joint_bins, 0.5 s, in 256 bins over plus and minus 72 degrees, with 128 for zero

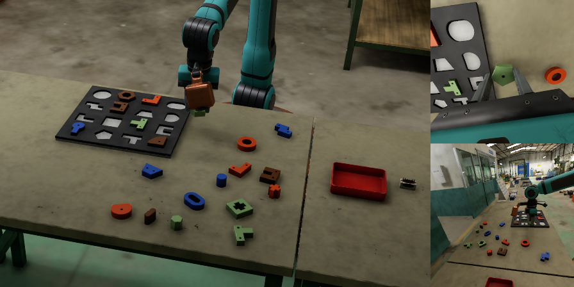R joints 18 -3 110 1 73 -19, 588 -173 74, 0 1 -100, 0 100 1, 46. Camera 2238 -70 1040, -84 -2 -55, -7 100 6

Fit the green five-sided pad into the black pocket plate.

142 142 112 128 130 120 84
